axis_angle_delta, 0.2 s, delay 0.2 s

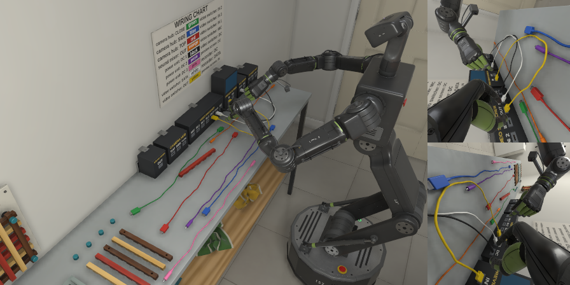R 611 -17 951, 69 0 -73, -4 100 -4, 16, tips 15 25 124, 15 68 125, 6 43 74, -10 40 66, -21 39 59. L 610 165 954, 66 0 -75, -5 100 -4, 16, tips 15 -25 124, 15 -69 126, 6 -44 74, -10 -40 66, -21 -39 60. Base. Camera -59 1407 1911, 41 -67 -62, -86 -52 -1

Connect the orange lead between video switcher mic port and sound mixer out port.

right position: 0.5 -0.6 -0.4; rotation: 0.72 0.69 -0.01 0.5; gripper: 1.6; thumb: 0.0 0.0 0.0; index: 0.0 -0.1 0.0; middle: 0.0 0.0 0.0; ring: 0.0 0.0 0.0; little: 0.0 0.0 0.0
left position: 0.5 -0.6 -0.2; rotation: 0.76 0.65 -0.10 0.5; gripper: 1.6; thumb: 0.0 0.1 0.0; index: 0.0 0.0 0.0; middle: 0.0 0.0 0.0; ring: 0.0 0.0 0.0; little: 0.0 0.0 0.0
base: 0.2 -0.2 -0.1
